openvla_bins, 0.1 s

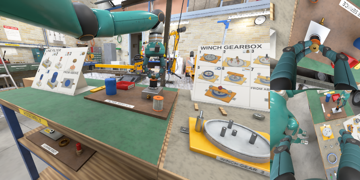R 261 -252 -70, -50 63 59, 59 -25 77, 126, tips 0 -75 146, 12 74 147, -12 74 147. L 91 -72 510, 1 96 29, -99 -2 10, 16, tips 0 18 145, 12 -15 146, -12 -16 146. Base. Head 46 17. Camera 205, 0 -95 -30

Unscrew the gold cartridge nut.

128 128 128 128 128 128 255 128 128 128 128 128 128 128 128 128 127 128 128 127 119 125 3 128 136 131 128 122 130 128 122 130 128 128 128 128 128
